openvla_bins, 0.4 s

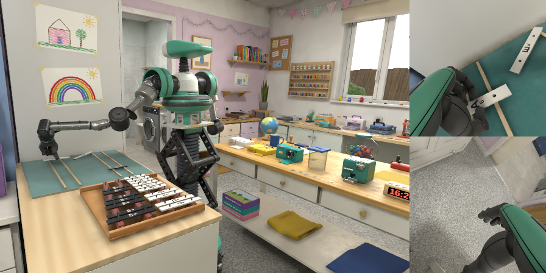R -205 -39 2036, 24 96 15, -75 9 66, 96, tips 15 -12 123, 21 106 124, 4 106 125, -13 107 122, -28 104 102. L -765 117 1332, 12 94 33, 62 19 -76, 8, tips 18 -30 107, 18 -62 109, 6 -45 63, -10 -43 56, -22 -42 51. Base. Camera 442, 3 -98 -20

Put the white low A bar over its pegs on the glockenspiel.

128 128 128 128 128 128 255 128 128 128 128 128 128 128 128 128 128 128 128 128 128 128 130 97 122 128 128 128 0 128 128 128 128 128 128 128 128 128 128 128 128 128 128 128 128 128 128
